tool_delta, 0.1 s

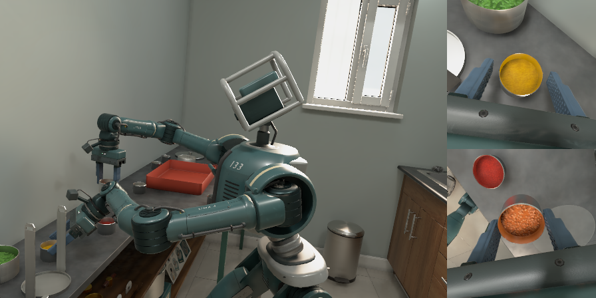R -366 395 1185, 1 100 1, -93 0 37, 59. L -430 501 922, -69 66 -29, -39 0 92, 75. Base. Camera 545, 2 20 98, 100 -10 0

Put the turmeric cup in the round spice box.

R500500500500500500492 L497500507500500500477 B500500500
